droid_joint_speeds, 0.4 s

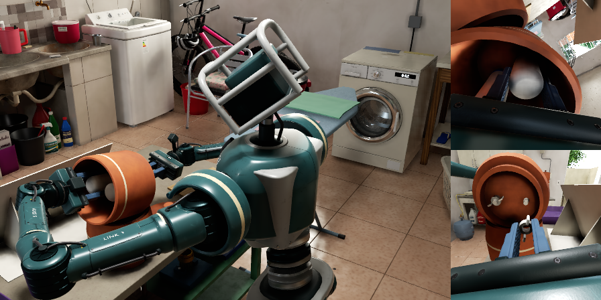R joints 56 47 -71 93 -11 48 -116, 468 -42 196, -1 100 9, 97 -1 25, 20. L joints 78 63 -80 96 -22 58 53, 468 147 245, 0 -97 -25, 69 -18 70, 49. Torso joints 416. Base. Camera -447 901 865, 50 -76 -41, -84 -55 0

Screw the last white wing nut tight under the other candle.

[-0.18, -0.17, 0.18, -0.06, 0.10, 0.04, -0.33, 0.91, 0.00, 0.00, 0.00, 0.00, 0.00, 0.00, 0.00, 0.59, 0.000, 0.000, 0.000, 0.000]
